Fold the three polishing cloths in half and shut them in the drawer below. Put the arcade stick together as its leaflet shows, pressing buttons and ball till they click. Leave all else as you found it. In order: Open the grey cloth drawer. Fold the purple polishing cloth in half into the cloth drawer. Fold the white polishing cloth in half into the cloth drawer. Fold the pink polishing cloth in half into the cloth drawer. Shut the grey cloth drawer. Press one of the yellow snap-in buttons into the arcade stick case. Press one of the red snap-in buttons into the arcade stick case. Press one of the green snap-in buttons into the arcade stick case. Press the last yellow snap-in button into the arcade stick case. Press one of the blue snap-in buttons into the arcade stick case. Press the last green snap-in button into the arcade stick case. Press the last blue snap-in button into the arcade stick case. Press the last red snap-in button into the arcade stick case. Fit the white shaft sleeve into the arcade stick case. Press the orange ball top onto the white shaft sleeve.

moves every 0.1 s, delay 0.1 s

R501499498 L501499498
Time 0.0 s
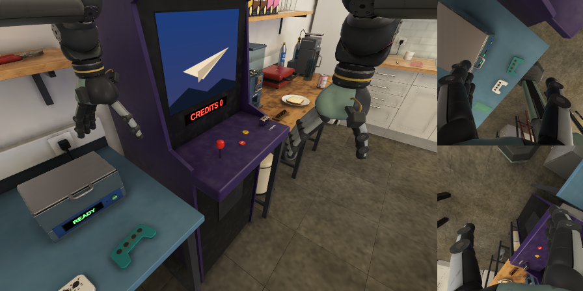C535 R559568339501600499402501518126t500425645i523574647m500574647r477574647e591496272 L429571366500600501599500483126t500576645i523426647m500426647r477426647e406499294 E510535

E508499
E530498
E561496
R500500499 E593494
E620491
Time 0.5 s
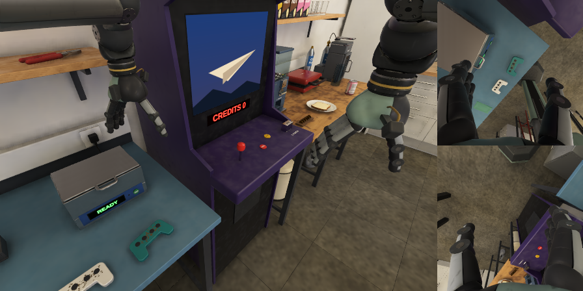C535 R576568328501600499405501533126t500425645i523574647m500574647r477574647e597496257 L452571375500600501595500468126t500576645i523426647m500426647r477426647e418500307 E519534

E640490
E648489
E645490
E630491
R499499498 E605493
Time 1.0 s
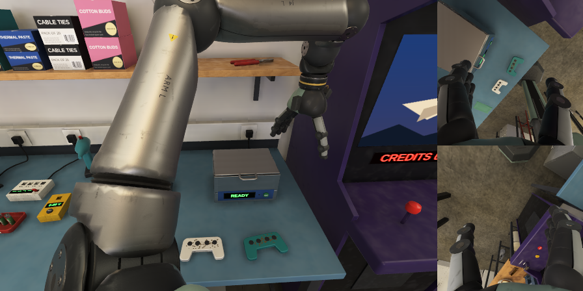C531 R626570239500600499459501591126t500425645i523574647m500574647r477574647e588498175 L576573361501600500541500409126t500576645i523426647m500426647r477426647e504501340 E566531

L499499499 E572495
hold
hold
hold
hold
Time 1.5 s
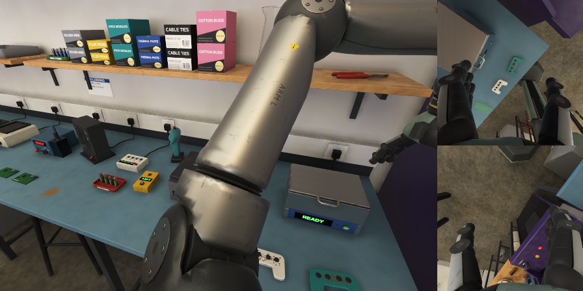C530 R626570207500600499483501599126t500425645i523574647m500574647r477574647e573498155 L607573338501600500517500401126t500576645i523426647m500426647r477426647e532501335 E580530

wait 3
E497500
E485501
E467502
E444503
E420505
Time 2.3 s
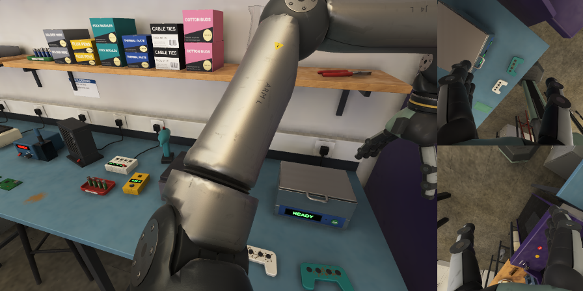C531 R627570218500600499475501597126t500425645i523574647m500574647r477574647e579498161 L598573347501600500525500403126t500576645i523426647m500426647r477426647e523501338 E575530

E398506
E377507
E359508
E345510
E333511
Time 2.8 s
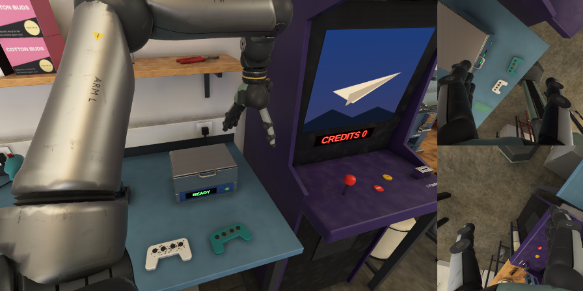C533 R608569293500600499424501565126t500425645i523574647m500574647r477574647e601497219 L509572382501600501576500435126t500576645i523426647m500426647r477426647e453500331 E540532

E324511
E320511
E318511
E320511
E327510
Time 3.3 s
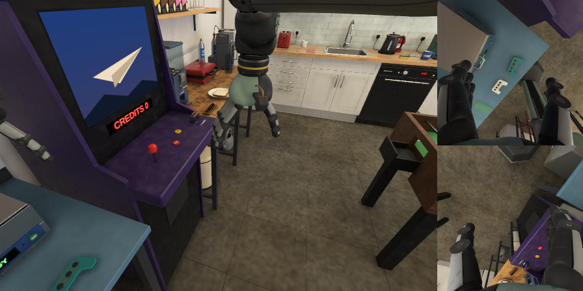C536 R504568354501600500404501474126t500425645i523574647m500574647r477574647e562496307 L376571322500600501596500527126t500576645i523426647m500426647r477426647e386499247 E484536

E337510
E349509
E363508
E382507
E404506
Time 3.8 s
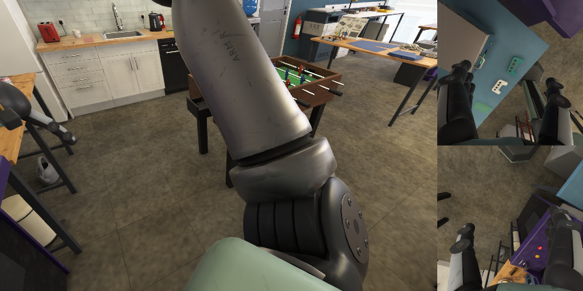C539 R401567309501600501462501407126t500425645i523574647m500574647r477574647e474494325 L348569188499600500538500593126t500576645i523426647m500426647r477426647e413498150 E432539

E427505
E451503
hold
hold
hold
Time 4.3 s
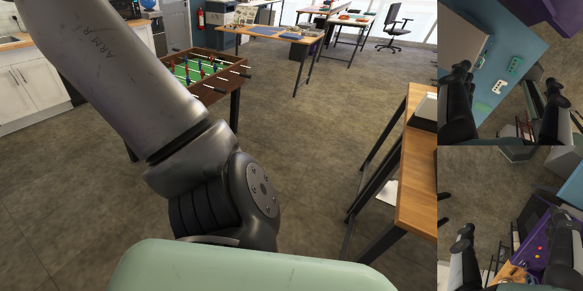C540 R383566279501600501488501401126t500425645i523574647m500574647r477574647e448494315 L363569149499600500511500599126t500576645i523426647m500426647r477426647e437497130 E416540

hold
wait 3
E504500
E523497
E553492
E586486
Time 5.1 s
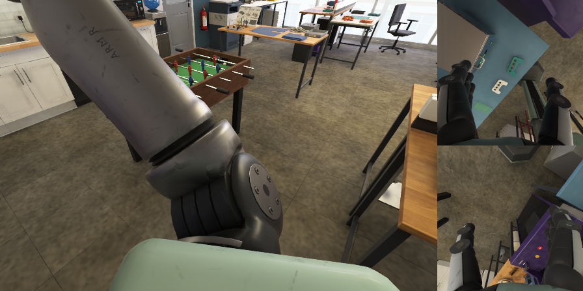C539 R387567289501600501480501402126t500425645i523574647m500574647r477574647e456494319 L357569160499600500520500598126t500576645i523426647m500426647r477426647e429498135 E421539

E615482
E636479
E644478
E639478
E622481
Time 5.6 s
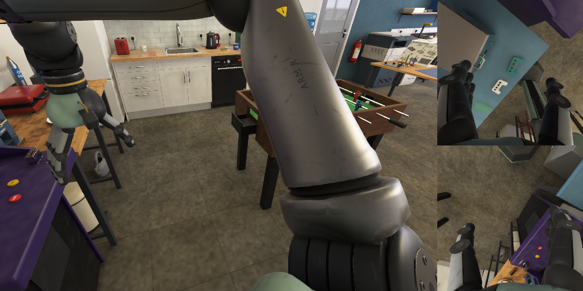C534 R444569341501600500427501432126t500425645i523574647m500574647r477574647e518497326 L345572254500600501573500568126t500576645i523426647m500426647r477426647e389500192 E457534

E593485
E556491
hold
hold
hold
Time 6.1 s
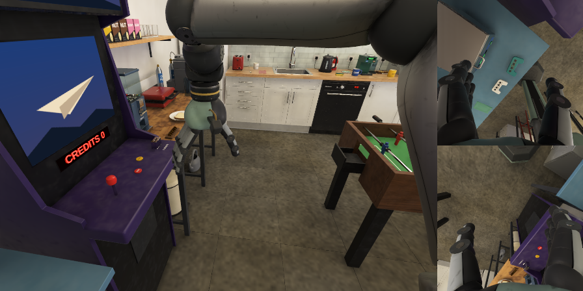C530 R494570353501600500406501466126t500425645i523574647m500574647r477574647e556498311 L369573312500600501594500534126t500576645i523426647m500426647r477426647e385501238 E480530

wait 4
B500500499
B501499497
B502498495
B502497493
B502497490
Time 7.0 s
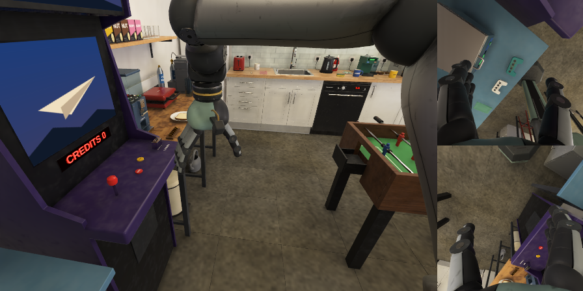C530 R495570353501600500406501466126t500425645i523574647m500574647r477574647e556498311 L369573312500600501594500534126t500576645i523426647m500426647r477426647e385501239 E480530

B503496488
B504496487
B504495486
B504495485
B504495484
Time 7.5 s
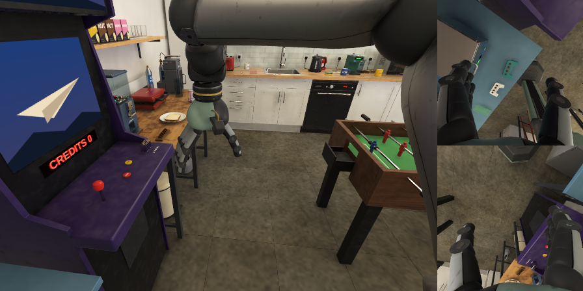C530 R495570353501600500406501466126t500425645i523574647m500574647r477574647e557498310 L369573312500600501594500534126t500576645i523426647m500426647r477426647e385501239 E480530

B504494483
B504494483
B505494483
B505495484
B504495485
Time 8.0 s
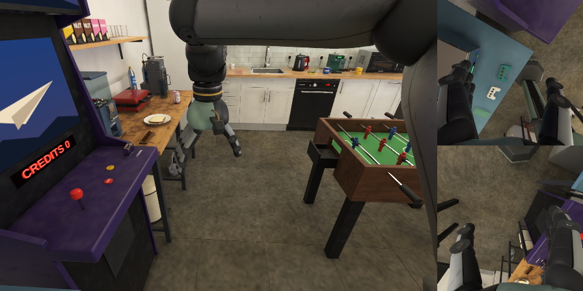C530 R495570353501600500406501466126t500425645i523574647m500574647r477574647e556498310 L369573312500600501594500534126t500576645i523426647m500426647r477426647e385501238 E480530

B503495486
L501499498500500500500 B500500500
hold
hold
hold
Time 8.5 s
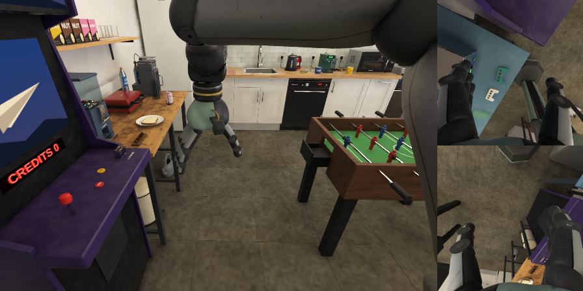C530 R495570353501600500406501466126t500425645i523574647m500574647r477574647e556498311 L369573312500600501594500534126t500576645i523426647m500426647r477426647e385501239 E480530

hold
hold
hold
hold
hold
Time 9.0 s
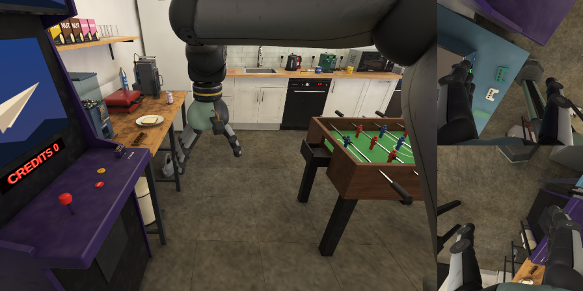C530 R495570353501600500406501466126t500425645i523574647m500574647r477574647e556498310 L369573312500600501594500534126t500576645i523426647m500426647r477426647e385501238 E480530

hold
hold
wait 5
B499496500
B495486500
B491474500
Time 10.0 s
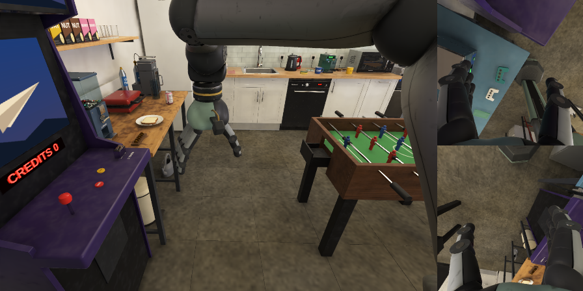C530 R495570353501600500406501466126t500425645i523574647m500574647r477574647e556498310 L369574312500600500594500534126t500576645i523426647m500426647r477426647e385501238 E480530

B486462500
B483451500
B481445500
B480444500
B480444500
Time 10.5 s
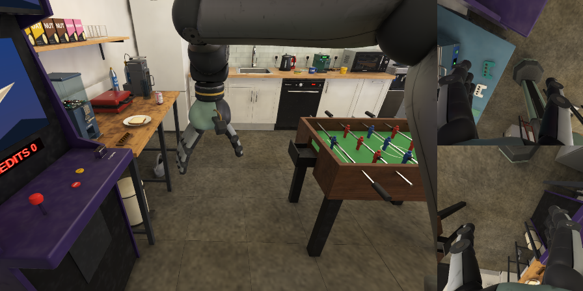C530 R496570353501600500406501467126t500425645i523574647m500574647r477574647e553498310 L370572312499600501594500534126t500576645i523426647m500426647r477426647e381501238 E480530

B482449500
B485457500
B488467500
B493479500
B497491499
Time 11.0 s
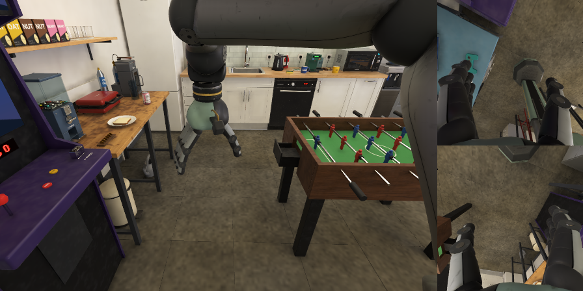C530 R494570353500600500406500466126t500425645i523574647m500574647r477574647e554498311 L369572312499600500594501534126t500576645i523426647m500426647r477426647e383501239 E480530

B501498497
B504500492
B507499486
B510497481
B512496475
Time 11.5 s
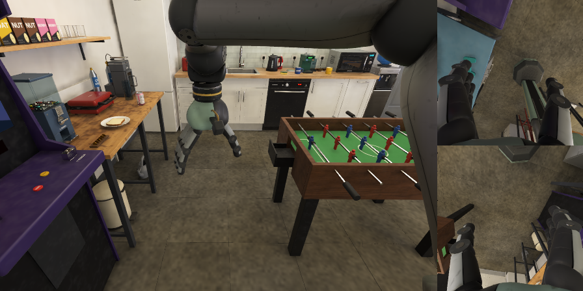C530 R495570354501600500406501466126t500425645i523574647m500574647r477574647e556498311 L369574312500600501594500534126t500576645i523426647m500426647r477426647e386502238 E480530

B514495470
B517495464
B520494459
B522493454
B525492449
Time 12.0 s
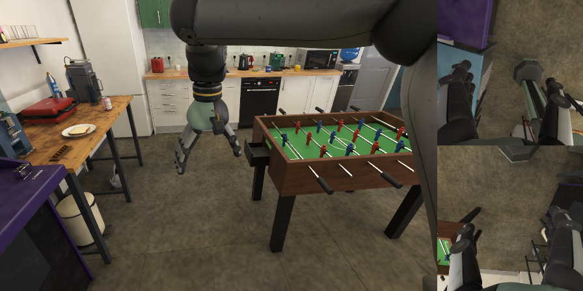C530 R495570353501600500406501466126t500425645i523574647m500574647r477574647e555498311 L369573312500600501594500534126t500576645i523426647m500426647r477426647e385501236 E480530

B527492444
B528491440
B530490436
B532489434
B534489429
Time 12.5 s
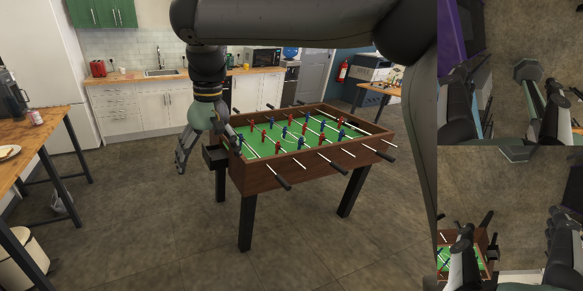C530 R495570353501600500406501467126t500425645i523574647m500574647r477574647e554498310 L369573312500600500594500534126t500576645i523426647m500426647r477426647e385501234 E480530

B535488426
B536488425
B537487422
B538487420
B539486417
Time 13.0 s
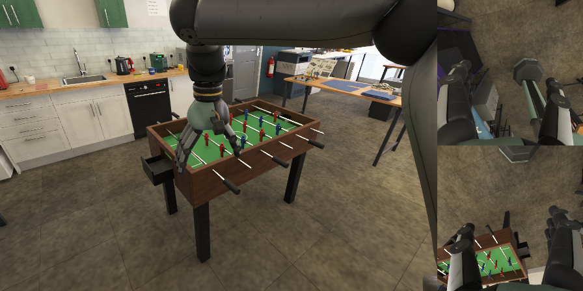C530 R495571353501600500406501467126t500425645i523574647m500574647r477574647e554498310 L369573312500600500594500534126t500576645i523426647m500426647r477426647e385501233 E480530

B540486415
B539486416
B540486415
B541486414
B541486415
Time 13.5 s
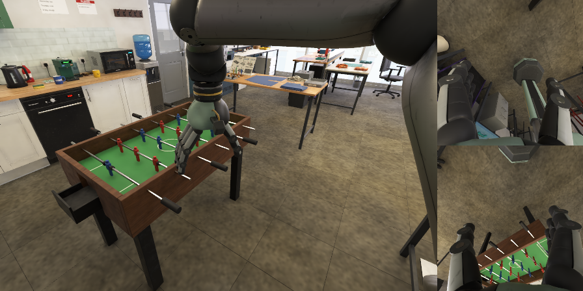C530 R495570353501600500406501466126t500425645i523574647m500574647r477574647e554498310 L369573312500600500594500534126t500576645i523426647m500426647r477426647e385501232 E480530

B540486416
B538486419
B538487419
B538487420
B536487423
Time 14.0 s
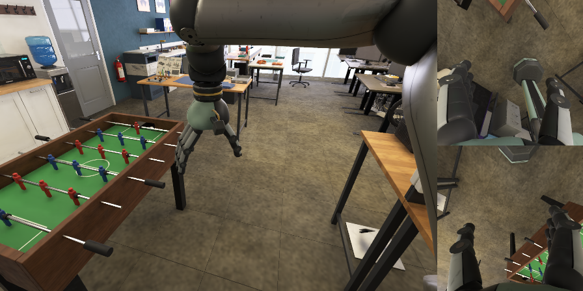C530 R495570353501600500406501467126t500425645i523574647m500574647r477574647e554498309 L369573312500600500594500534126t500576645i523426647m500426647r477426647e385501232 E480530

B536488425
B534489429
B532489432
B530490435
B528491440
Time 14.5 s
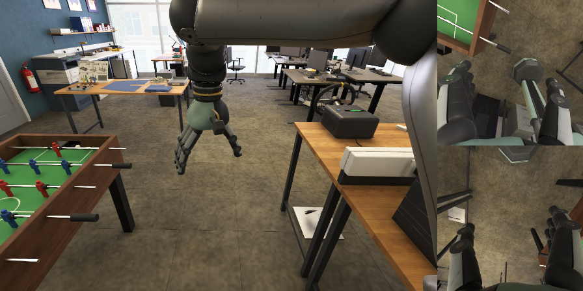C530 R495570353501600500406501466126t500425645i523574647m500574647r477574647e554498309 L369573312500600500594500534126t500576645i523426647m500426647r477426647e385501233 E480530

B527491444
B525492449
B522493454
B520494457
B518495463
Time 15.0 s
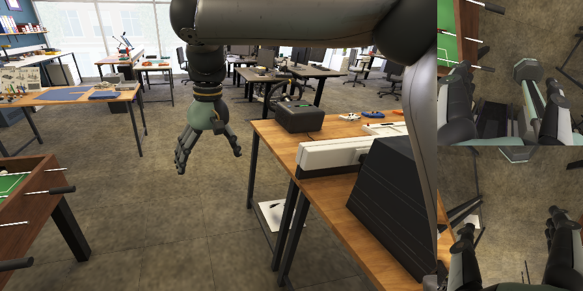C530 R495570353501600500406501466126t500425645i523574647m500574647r477574647e556498310 L369573312500600500594500534126t500576645i523426647m500426647r477426647e385501238 E480530

B515496469
B513496474
B510497479
B507498485
B504499491
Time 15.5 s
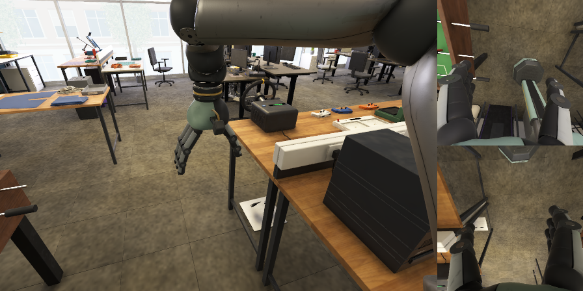C530 R495570353501600500406501466126t500425645i523574647m500574647r477574647e556498310 L369573312500600500594500534126t500576645i523426647m500426647r477426647e385501238 E480530

hold
hold
hold
hold
hold
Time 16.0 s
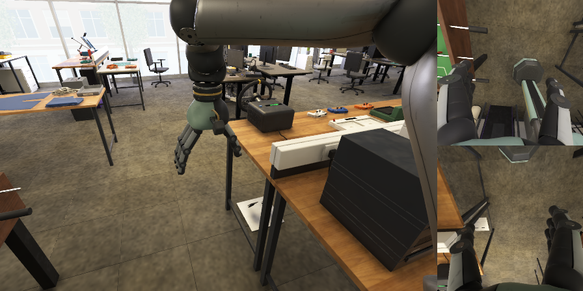C530 R495570353501600500406501466126t500425645i523574647m500574647r477574647e556498311 L369573312500600501594500534126t500576645i523426647m500426647r477426647e385501239 E480530

hold
hold
hold
hold
hold
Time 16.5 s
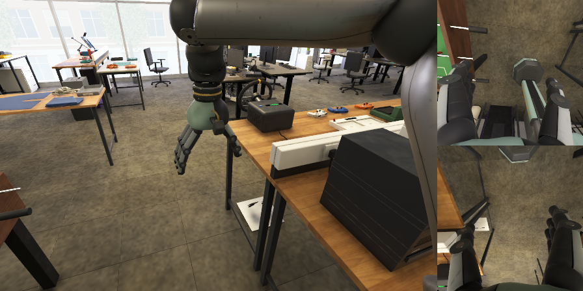C530 R495570353501600500406501466126t500425645i523574647m500574647r477574647e556498310 L369573312500600500594500534126t500576645i523426647m500426647r477426647e385501238 E480530

B502500500
B504500500
B506500500
B508500500
B511500500
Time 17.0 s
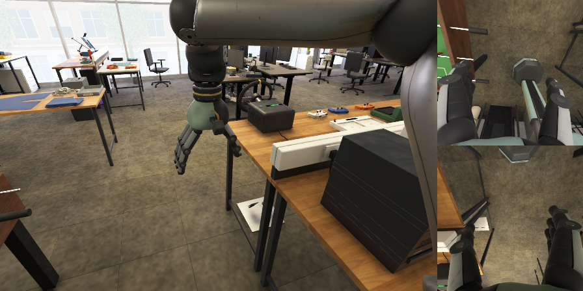C530 R495570353501600500406501466126t500425645i523574647m500574647r477574647e556498311 L369573312500600500594500534126t500576645i523426647m500426647r477426647e385501239 E480530

B513500499
B515499499
B517499500
B519500500
B520500499
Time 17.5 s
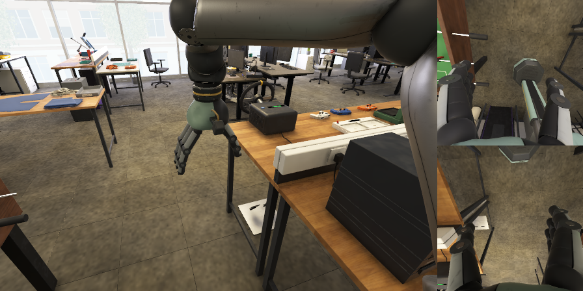C530 R495570353501600500406501466126t500425645i523574647m500574647r477574647e556498311 L369573312500600500594500534126t500576645i523426647m500426647r477426647e385501239 E480530

B522499499
B525499500
B527500500
B528499499
B530499499
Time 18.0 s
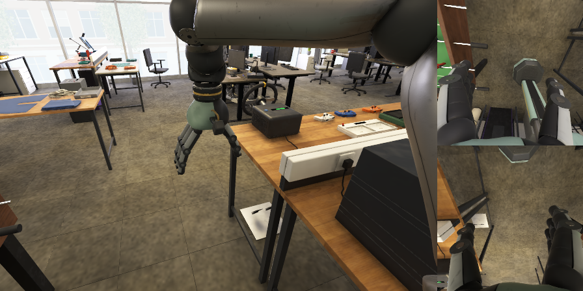C530 R495570353501600500406501466126t500425645i523574647m500574647r477574647e556498311 L369573312500600501594500534126t500576645i523426647m500426647r477426647e385501239 E480530

B532499500
B534499499
B535499499
B536500499
B539499499
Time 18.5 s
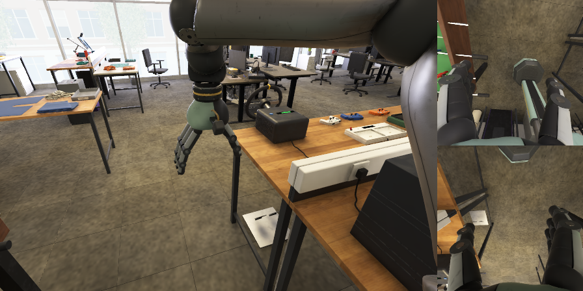C530 R495571353501600500406501466126t500425645i523574647m500574647r477574647e556498309 L369573312500600500594500534126t500576645i523426647m500426647r477426647e386501237 E480530

B541499499
B541499500
B543499499
B545499499
B547499499
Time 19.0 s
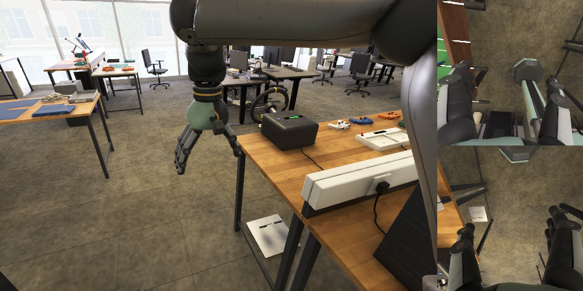C530 R495570353501600500406501466126t500425645i523574647m500574647r477574647e556498311 L369573312500600501594500534126t500576645i523426647m500426647r477426647e385501239 E480530

B547499499
B549499499
B549499499
B551498499
B552498499
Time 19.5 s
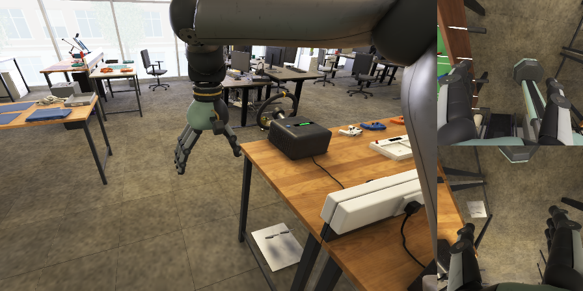C530 R495570353501600500406501466126t500425645i523574647m500574647r477574647e557498308 L369573312500600500594500534126t500576645i523426647m500426647r477426647e386501236 E480530

B553499499
B554499498
B554499498
B556499499
B555499499
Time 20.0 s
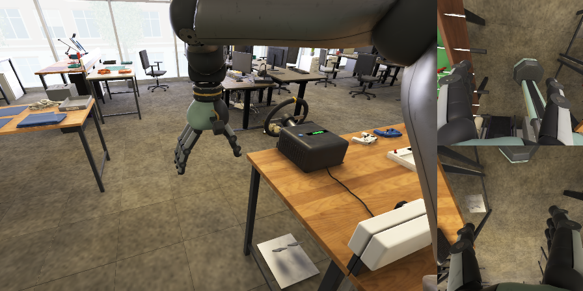C530 R495570353501600500406501466126t500425645i523574647m500574647r477574647e557498308 L369573312500600500594500534126t500576645i523426647m500426647r477426647e386501236 E480530

B556498499
R502499498 B558498499
B557499499
B558499498
B559498498
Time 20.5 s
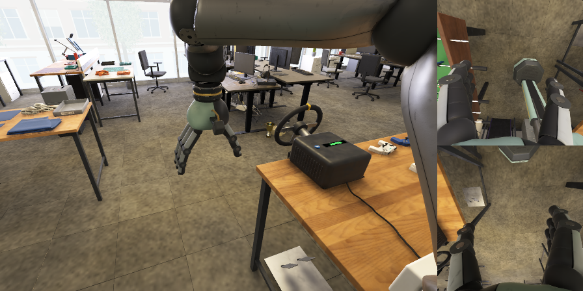C530 R495571353501600500406501466126t500425645i523574647m500574647r477574647e557498307 L369573312500600500594500534126t500576645i523426647m500426647r477426647e386501235 E480530

B558498499
B559499499
B558499499
B559499499
B559498499
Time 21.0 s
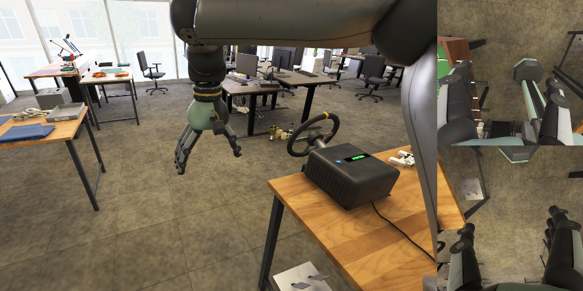C530 R495570353501600500406501466126t500425645i523574647m500574647r477574647e557498307 L369573312500600500594500534126t500576645i523426647m500426647r477426647e386501235 E480530

B559498499
B559499499
B558499498
B558498498
B557498499
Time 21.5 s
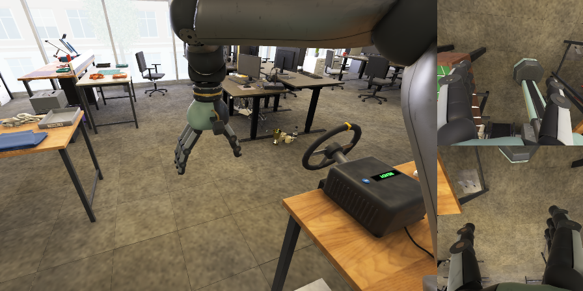C530 R495570353501600500406501466126t500425645i523574647m500574647r477574647e557498307 L369573312500600500594500534126t500576645i523426647m500426647r477426647e386501235 E480530

B557499499
B557499499
B555499499
B554499499
B554499498
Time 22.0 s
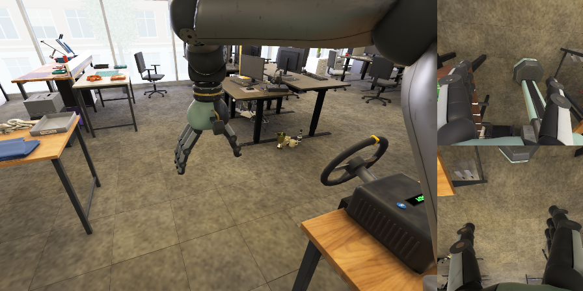C530 R495571353501600500406501466126t500425645i523574647m500574647r477574647e556498310 L369573312500600500594500534126t500576645i523426647m500426647r477426647e385501238 E480530

B553498498
B552498499
B552499499
B551499499
B549499499
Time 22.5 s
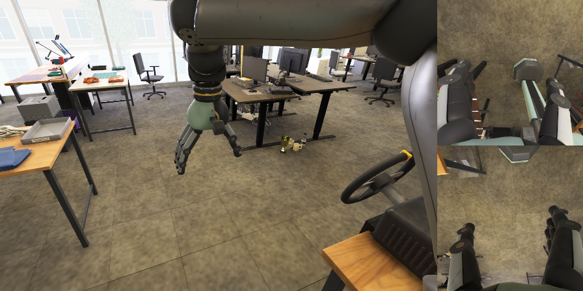C530 R495570353501600500406501466126t500425645i523574647m500574647r477574647e557498308 L369573312500600500594500534126t500576645i523426647m500426647r477426647e386501236 E480530

B549499499
B547499499
B545499499
B543499499
B543499499
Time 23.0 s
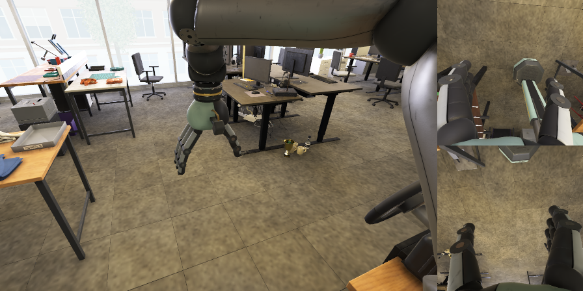C530 R495571353501600500406501466126t500425645i523574647m500574647r477574647e557498308 L369573312500600500594500534126t500576645i523426647m500426647r477426647e386501236 E480530

B541499499
B540499499
B539499499
B537499500
B534499500
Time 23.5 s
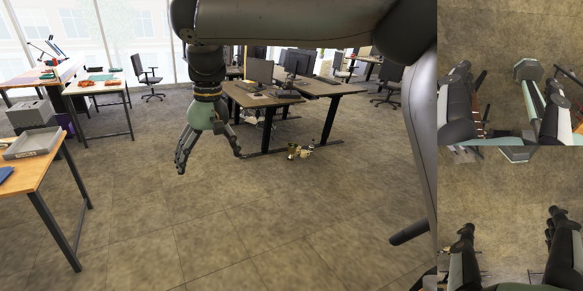C530 R495571353501600500406501466126t500425645i523574647m500574647r477574647e556498310 L369573312500600500594500534126t500576645i523426647m500426647r477426647e385501238 E480530

B532499499
B531499499
B529499499
B527499499
B526500499
